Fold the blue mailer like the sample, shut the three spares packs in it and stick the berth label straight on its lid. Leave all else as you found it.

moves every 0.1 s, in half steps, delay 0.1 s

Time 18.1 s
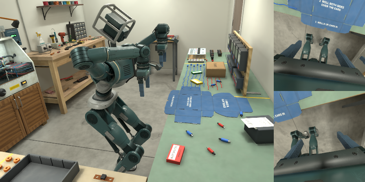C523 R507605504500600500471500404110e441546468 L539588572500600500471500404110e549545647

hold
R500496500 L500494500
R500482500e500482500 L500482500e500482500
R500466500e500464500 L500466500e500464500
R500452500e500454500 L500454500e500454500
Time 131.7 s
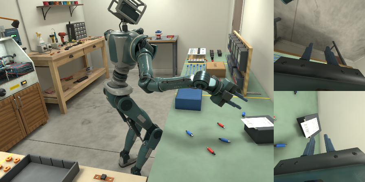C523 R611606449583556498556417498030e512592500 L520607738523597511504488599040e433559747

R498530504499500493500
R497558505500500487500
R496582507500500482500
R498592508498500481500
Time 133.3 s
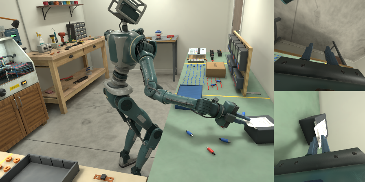C523 R620630452591540498540408499004e519607508 L520607738523597511504488599040e433559747

hold
hold
R497502501
R499500502
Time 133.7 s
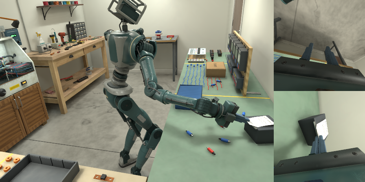C523 R620629452592540497540408499000e519607508 L520607738523597511504488599040e433559747

R499496502
R500494500
hold
hold
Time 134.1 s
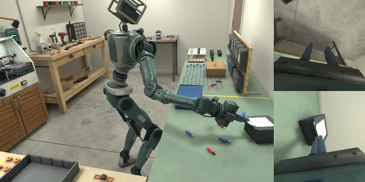C523 R620629452591541498540409499000e519606508 L520607738523597511504488599040e433559747

R500478500
R502462501
R504448502
R506446501
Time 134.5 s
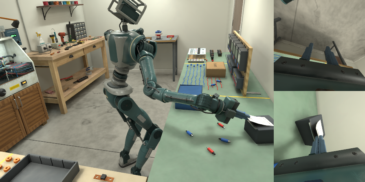C523 R620622452591540498540409499000e517604506 L520607738523597511504488599040e433559747

R509444500
R508442502
R493430510
R476420524
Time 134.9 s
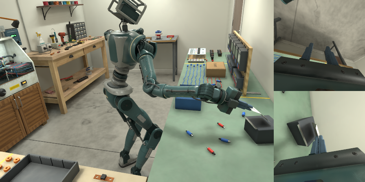C523 R621609453591540498540409499000e516599503 L520607738523597511504487599040e433559747

R480438560500504500500e450504501
R497464597500508500500e447518511
R509486617500510500500e454522515
R512496624501508498500e466520514
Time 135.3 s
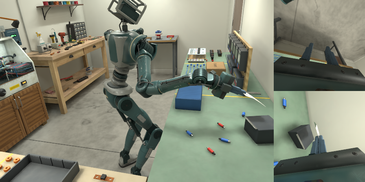C523 R619600470591541493541409497000e505601504 L520607738523597511504487599040e433559747

R514502625501508498500e481522515
R515502623501508498500e495520513
R518500622501510498500e500498500
R516502621502510501500e508482488
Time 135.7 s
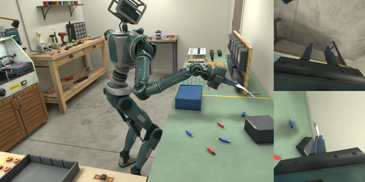C523 R622600496590541486540409495000e503604506 L520607738523597511504487599040e433559747

R515502623502508501500e526478484
R515502623501508498500e541490490
R516502621501510498500e561482487
R516502621501510498500e579472487
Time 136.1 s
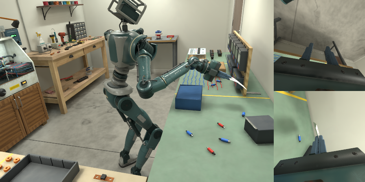C523 R625600522589541480540409492000e511601504 L520607738523597511504487599040e433559747

R516502621503508499500e599438479
R515502618503508499500e619400478
R512502603502508501500e628366488
R510502584e622354509
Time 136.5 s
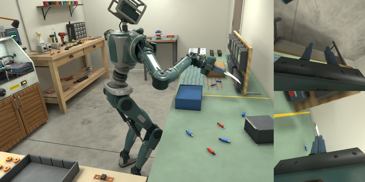C523 R628600546588541474539409489000e535581500 L520607738523597511504487599040e433559747

R510504577502504501500
R509504579502504501500e613386556
R510502577502506501500e599416565
R505504555e564458551
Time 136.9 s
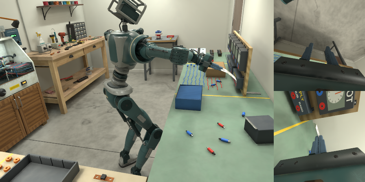C523 R630601562587541471539409487000e559557510 L520607738523597511504487599040e433559747

Re523486521
hold
hold
hold
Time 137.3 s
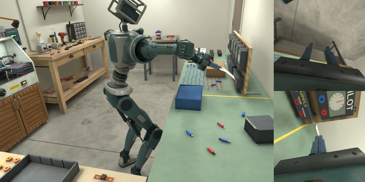C523 R631601564586541470539409487000e561555513 L520607738523597511504487599040e433559747

hold
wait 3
B498501500
B489504500
R498500499 B476508499
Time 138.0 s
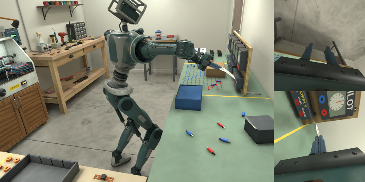C523 R630601564586541471539409487000e560555513 L519607738523597511504488599040e431559747

B463512499
B453515499
B446518500
B441519499
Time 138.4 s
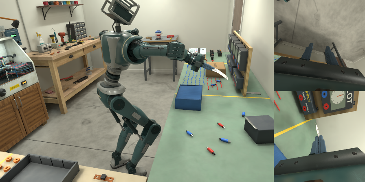C523 R613601561586541470539409487000e540555510 L502607735523597511504488599040e412559744

B440520499
B442519499
B448518500
B456515499
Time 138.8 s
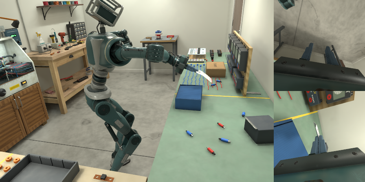C523 R586601557586541470539409487000e514555506 L476607731523597511505488599040e387559740

B466511499
B478507500
hold
hold
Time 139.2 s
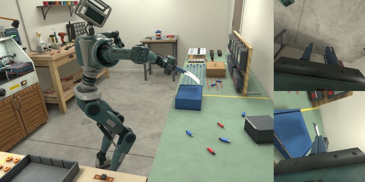C523 R572601555586541470539409487000e503555504 L462607729523597511505487599040e376559739

hold
hold
hold
hold
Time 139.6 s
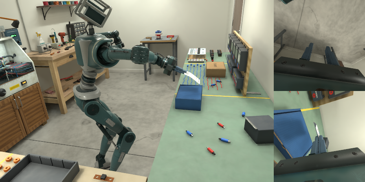C523 R573601555586541470539409487000e504555504 L463607729523597511505487599040e377559739

hold
R500522496
R501544494e504516500
R502554492e508522506
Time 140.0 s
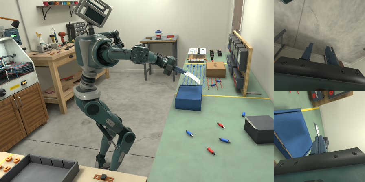C523 R573604555586541470539409487000e504557505 L463607729523597511505488599040e377559739

R499554493e507520504
R497552496e509518505
R494552499e513520509
R487552502502502501500e515518510
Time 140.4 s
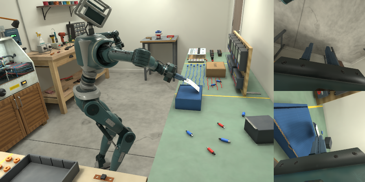C523 R573615553586541470539409487000e506561506 L463607729523597511505488599040e377559739

R481550506e516520513
R483546507e511522513 Le500504500
R487542504500500500512e509520509
R493526501e504514505
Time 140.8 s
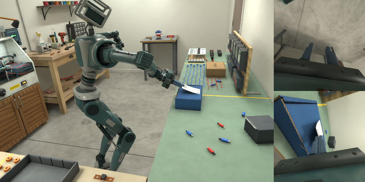C523 R570625554586541469539409486001e509565509 L463607729523597511505488599040e377559739

R497510501e503506504
hold
hold
hold
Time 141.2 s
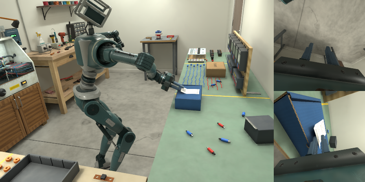C523 R569627554586541469538409486012e509566509 L463607729523597511505487599040e377559739

R499496502
R488496505e496506495
R478498509e494514495
R472500510e497510496
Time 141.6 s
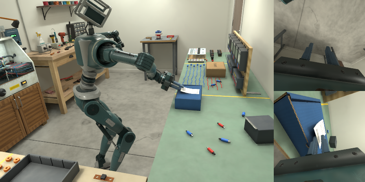C523 R568627555586541469538409486012e509567509 L463607729523597511505488599040e377559739

R473498509e502502501
R472498510e504502505
R473500509e504502502
R484500505e504500505
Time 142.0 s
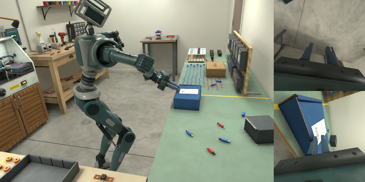C523 R562627557586541469538409486012e509568509 L463607729523597511505488599040e377559739

R495500502
hold
hold
R512486495509500527488
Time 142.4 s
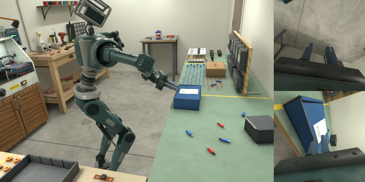C523 R560627557586541469538409486012e510568510 L463607729523597511505488599040e377559739

R525478491517500554500
R544490489519500555500
R556516488515500544500
R540536492509500525500
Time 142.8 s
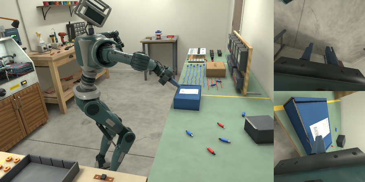C523 R567625556568569475565427477000e504563504 L463607729523597511505487599040e377559739

R515540497
R498530499
hold
hold
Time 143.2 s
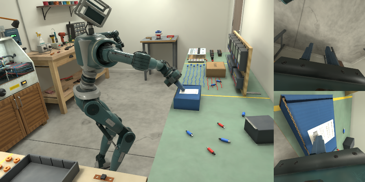C523 R571630555564574477569432475000e505564505 L463607729523597511505488599040e377559739

R497496501
R501484498
R526478489
R548486482
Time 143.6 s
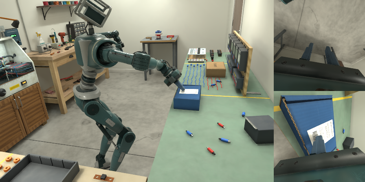C523 R571628555563574477570433475000e504563504 L463607729523597511505488599040e377559739

R544500485
R524514492
R508522497
R502524501
